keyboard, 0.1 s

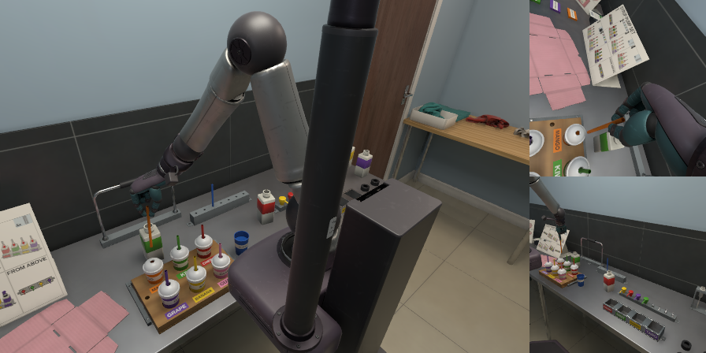R -299 543 677, -6 100 0, -99 -6 -9, 0, tips 15 37 124, 16 55 125, 7 45 63, -10 43 56, -22 42 51. Base. Camera 828, 3 52 86, 100 -5 0

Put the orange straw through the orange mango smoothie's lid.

> a1 f3 s1
